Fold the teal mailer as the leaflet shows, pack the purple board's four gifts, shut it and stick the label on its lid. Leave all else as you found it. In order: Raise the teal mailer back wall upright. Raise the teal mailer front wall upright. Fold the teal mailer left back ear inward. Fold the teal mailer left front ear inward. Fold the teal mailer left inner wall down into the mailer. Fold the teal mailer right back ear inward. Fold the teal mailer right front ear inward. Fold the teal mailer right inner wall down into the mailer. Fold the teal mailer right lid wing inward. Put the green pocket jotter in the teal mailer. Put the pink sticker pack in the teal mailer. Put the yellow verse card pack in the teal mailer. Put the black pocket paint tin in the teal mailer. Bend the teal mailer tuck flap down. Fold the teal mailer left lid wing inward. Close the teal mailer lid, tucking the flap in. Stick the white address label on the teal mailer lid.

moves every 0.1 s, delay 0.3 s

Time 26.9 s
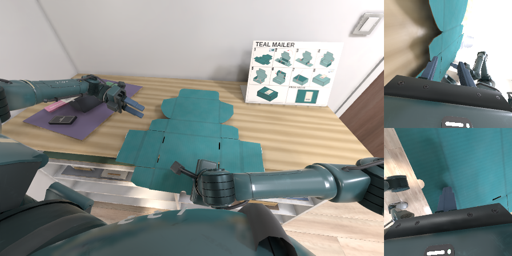C545 R501618308483585550522454586000e585565277 L449593366589539475530410468048e391541309 E522545

R500503501 L535513491
L533511491500500501483
L527507493
L521504494500500500467
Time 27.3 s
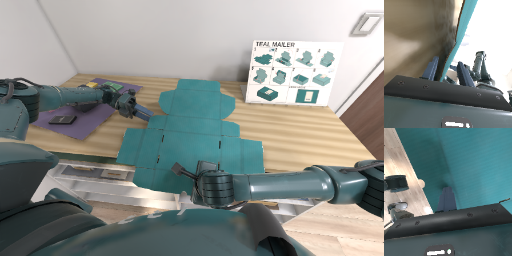C545 R501621308483585550523454586000e585566277 L459601367590534473525409468042e399546316 E522545

L511500496
L504498498
L500498500
R500499501 L499499501502499500500
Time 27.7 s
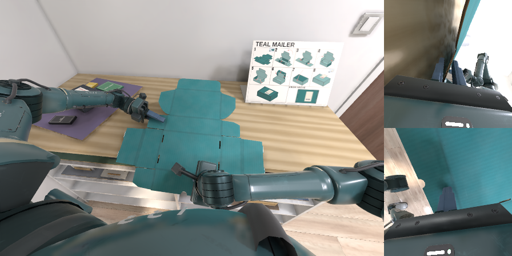C545 R501621308483585550522454586000e585566277 L470604363590535473525409468011e400547317 E522545

R500486498 L499497500513499501500
R501470496499499501510 L499495498526499501500
R513468498499497506508 L499495497530500498500
R528474504499494512513 L499499497529501496500
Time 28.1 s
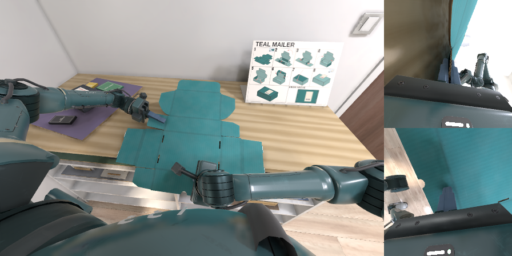C545 R501618308483585550523454586000e585565277 L470603363590537476526412461002e397546315 E522545

R537481510498492515500 L499505497528503494500
R537484513498492515519 L499507496526506493500e495504494
R537486516498492515500 L499509495525509492500e500506499
R538488518498492516525 L499509495526510492500e502509501
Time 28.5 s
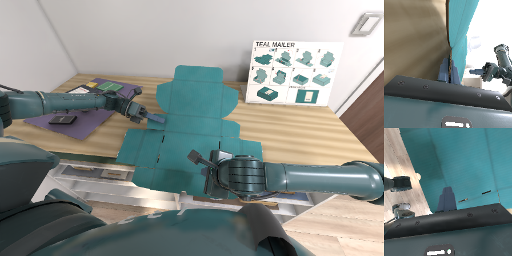C545 R511606309466582546522459589000e603558268 L470602362592538492521434428002e389545307 E522545

R538490521499492516500 L499510494525511493500
R537492524499492516513 L499509494524512494500
R535494526498493515500 L499507492525512496500
R532496527498493515506 L499503492527510498500
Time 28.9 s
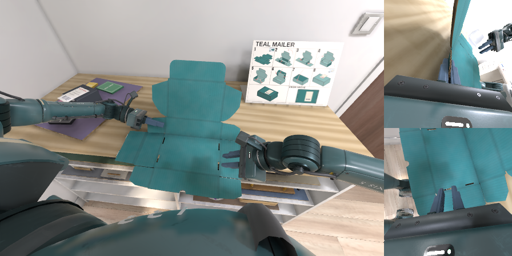C545 R528601317443572539520467592025e618552251 L469605359596528492503463407002e389549307 E522545

R529498529499492516500 L499501491526507499500
R526500531499491516507 L499502492522503500500
R518503534499492515500 L499503494518501501500
R510504535499493514500 L499503495515500502500
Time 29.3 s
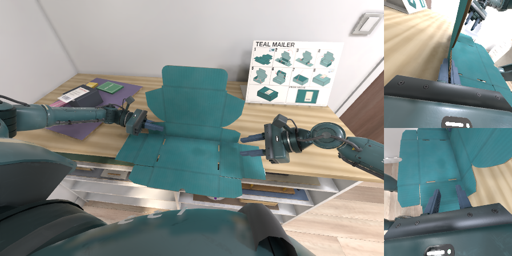C545 R543598329423557530517473595037e619559247 L469606356597523489489500401002e389551306 E522545

R505504525499495510500 L499503497510500502500
R502502511
hold
hold
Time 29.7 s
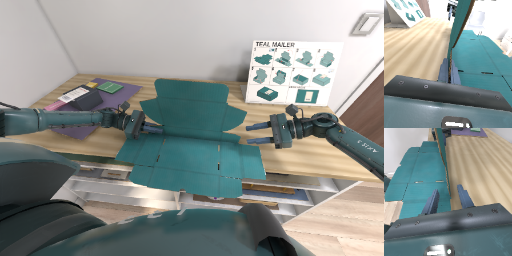C545 R548599342410540520511478597044e608567258 L469606354597522494489521403002e386550303 E522545

R481507497500502500500 L496503499501501503500
R463513496500503500492 L493503498501502503500
R460515499 L494502499
R468513505500501500480
